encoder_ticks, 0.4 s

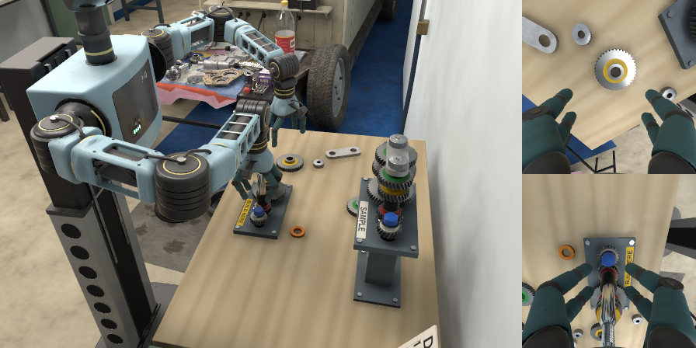R joints 87 21 -94 106 -94 85 87, 395 -6 113, 0 0 -100, -100 5 0, 43, tips 19 -30 131, 19 29 131, -19 30 131, -19 -30 131. L joints 89 73 -100 116 -95 80 -87, 416 308 92, 0 0 -100, -65 -76 0, 97, tips 18 57 131, 19 -57 131, -19 -56 132, -19 56 131. Torso joints 727. Base. Camera 605 -865 828, -18 78 -60, 98 19 -5
3040,2288,973,3249,976,3016,3043,43,19,-30,131,19,29,131,-19,30,131,-19,-30,131,3061,2879,908,3366,963,2962,1053,97,18,57,131,19,-57,131,-19,-56,132,-19,56,131,727,0,0,2048

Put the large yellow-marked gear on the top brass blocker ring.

3067,2556,992,3454,1000,3042,2977,43,19,-30,131,19,30,131,-19,30,131,-19,-31,131,3001,2783,888,3303,922,2892,1097,98,18,57,131,19,-58,131,-19,-57,132,-19,57,131,727,0,0,2048
